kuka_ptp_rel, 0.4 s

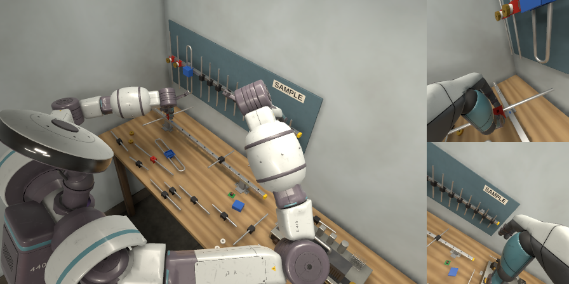R joints 108 40 -47 113 63 -111 55, 687 -157 508, 0 0 -100, 100 0 0, 119, tips 21 -14 152, 30 130 154, 6 130 155. L joints 82 60 -59 98 34 -101 116, 765 518 158, 21 2 -98, -10 -99 -4, 7, tips 21 -38 153, 24 -76 154, 9 -55 79. Torso joints 470. Base. Camera 10 -599 1211, 51 52 -68, 74 -68 4

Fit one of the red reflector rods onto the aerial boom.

R: PTP_REL {A1 0.09, A2 -0.02, A3 0.03, A4 -0.05, A5 0.02, A6 -0.04, A7 -0.03}
L: PTP_REL {A1 1.72, A2 0.03, A3 0.43, A4 -11.54, A5 0.16, A6 4.23, A7 -3.70}
L: GRIP(0.0)
